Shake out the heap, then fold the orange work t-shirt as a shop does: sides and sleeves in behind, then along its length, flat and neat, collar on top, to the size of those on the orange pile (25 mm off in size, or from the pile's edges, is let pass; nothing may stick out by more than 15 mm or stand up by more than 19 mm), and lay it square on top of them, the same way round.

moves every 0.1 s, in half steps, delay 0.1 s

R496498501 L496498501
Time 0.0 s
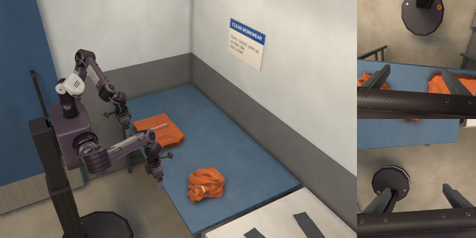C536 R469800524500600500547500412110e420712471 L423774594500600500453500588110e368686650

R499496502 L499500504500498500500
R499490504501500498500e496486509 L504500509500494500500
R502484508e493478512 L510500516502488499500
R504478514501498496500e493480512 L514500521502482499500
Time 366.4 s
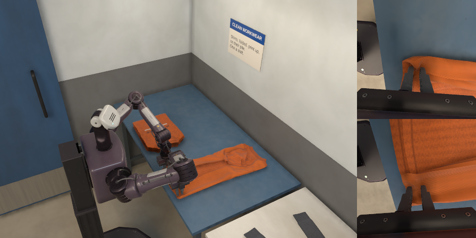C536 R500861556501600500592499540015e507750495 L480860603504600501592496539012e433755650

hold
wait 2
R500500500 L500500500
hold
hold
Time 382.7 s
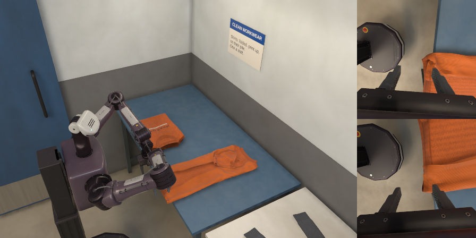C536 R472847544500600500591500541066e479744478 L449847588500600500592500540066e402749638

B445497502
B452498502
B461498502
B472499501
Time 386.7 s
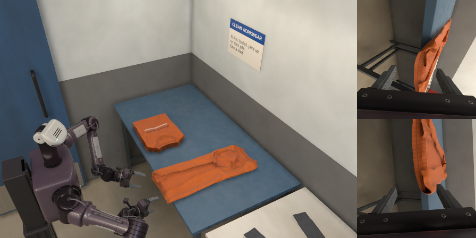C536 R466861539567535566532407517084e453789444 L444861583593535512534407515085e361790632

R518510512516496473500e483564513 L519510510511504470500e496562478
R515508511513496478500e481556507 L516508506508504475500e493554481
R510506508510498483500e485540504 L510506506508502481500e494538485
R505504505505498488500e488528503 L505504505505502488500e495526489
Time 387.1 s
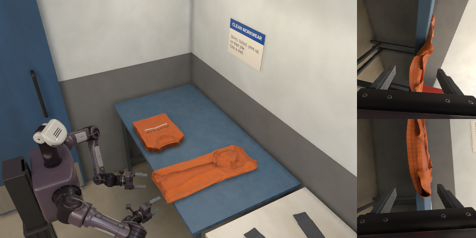C536 R470863541569514571513401507087e450803447 L448864585598514511513401506088e360803627

hold
R499500498502500499500
hold
hold
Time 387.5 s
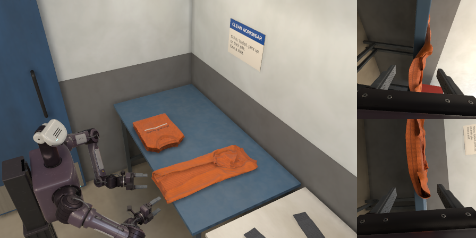C536 R471864542569508572508400504087e448806447 L449864586599508510508400504088e359806626

R502498501 L504498501
R509496504e498502492 L509496504e494504500
R517494508e497502488 L516496506e490506501
R521494509e497500490 L521494509e494504500
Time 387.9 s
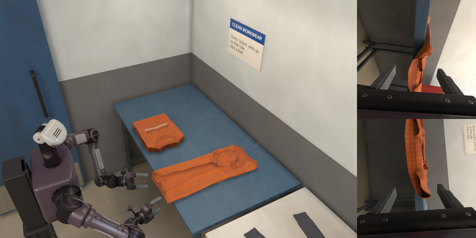C536 R472864542569508572508400503087e448807446 L450864586599508510508400504088e359807626

R525494510e497500490 L525494510500500500500e492502502
R530494511e495502489 L528494513e490506501
R530492513e495504487 L528494513e490506501
R530492513e496504491 L528492513e492506500
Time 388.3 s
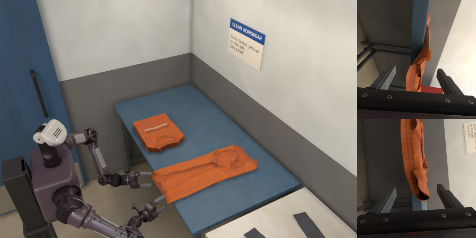C536 R478863545569508572508400503087e447807444 L456863589599508510508400504088e357807627

R528494511e499500496 L526494512
R523494509 L523494510
R518496506 L516494506
R512496505 L509496504
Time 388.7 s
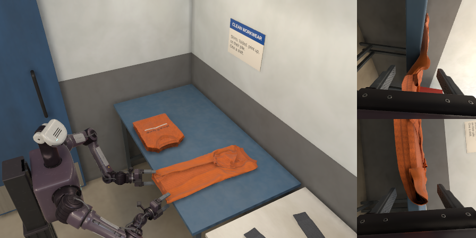C536 R485862548569508572508400504087e447807443 L463862592599508510508400504088e356808627

L505496503
hold
hold
hold
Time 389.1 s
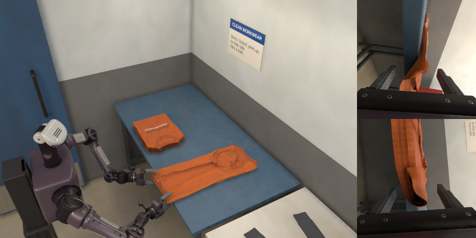C536 R486862549569508572508400504087e447807443 L464862592599508510508400504088e356807627

R499496498498500499460 L498498499500498500460
R499496498498500499460 L497496497499498498460
R500494500500500500460 L497494497499500498460
R498494501500500500460 L498494499502500499460
R498494499500500500460 L498494501502500499460
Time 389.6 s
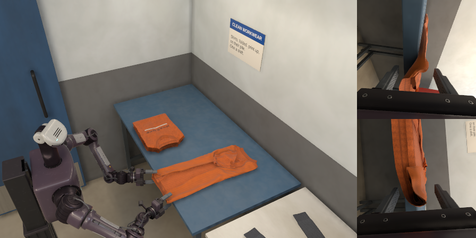C536 R487861548569509572508400504068e447806443 L464861592599508511507400504066e356808627

R498496499500500500460 L498496501500500500460
R498498501500500500460 L498498501500500500460
R498498501500500500463 L498498499500500500490
L498498499500500500492
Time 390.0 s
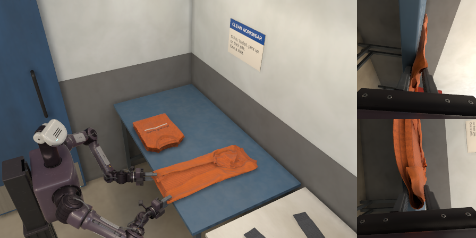C536 R486861548569509572508400505030e447806442 L464861592599508511507400504023e356807627

L500498500500500500495
R500496500501500498500
hold
hold
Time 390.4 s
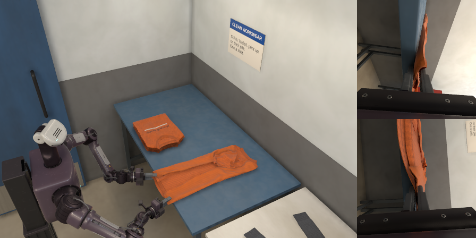C536 R486860548569509572508400505005e447806442 L464860592599508511508400504019e356807627

hold
hold
hold
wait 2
R498492501499500502500 L496492499499500502500
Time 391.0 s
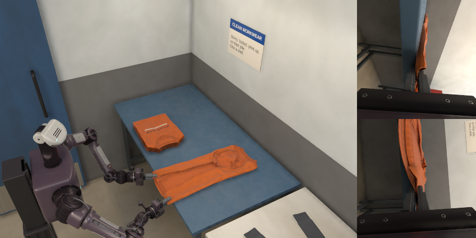C536 R486860548569508572508400504005e447806442 L464861592599508511508400504005e356807627

R495486497498500507500 L493484498498500507500
R490476494495500512500 L488474495495500512500
R485468491494500516500 L485466491491500515500
R481460492492498519500 L481462490490502517500
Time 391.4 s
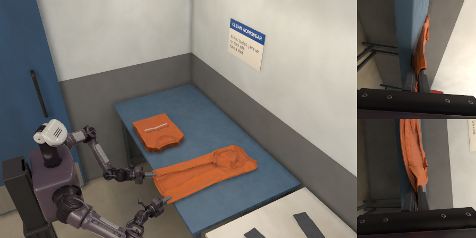C536 R486858548569514571513401507005e448802439 L463858592598514511513401506005e354803629

R480458493489498521500 L481458490489502520500
R479458491489500521500e498448461 L481456490489500521500
R479456491489500521500e497446466 L480458489490500523500
R479456491490500523500 L480456489490502523500
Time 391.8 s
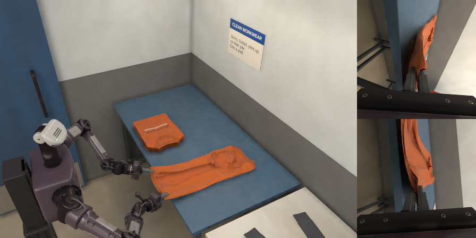C536 R482849546565529570528405514005e447792430 L459849590595528509527405514005e346794635

R479458491490500523500 L479456491490502523500
R479458491490498523500 L479458489490500523500
R481456490487498522500 L479458489490500523500
R481458490487500522500 L481458490490500523500e503462503
